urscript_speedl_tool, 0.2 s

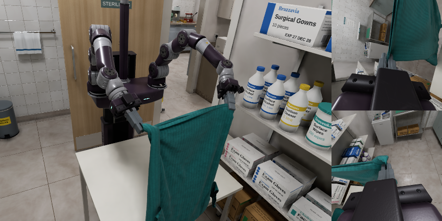R -39 422 626, 62 48 -62, -74 8 -67, 3. L 314 421 829, 2 48 -88, -27 85 46, 7. Base. Camera 1815, 5 48 87, 99 -10 0

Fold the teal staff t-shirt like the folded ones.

speedl(in_tool([-0.079, -0.026, -0.098, 0.05, -0.18, 0.11]), a=5) # right
rq_move(255) # right
speedl(in_tool([0.041, 0.084, -0.089, -0.14, -0.01, -0.04]), a=5) # left
rq_move(235) # left
set_base([0.000, 0.000, 0.00])
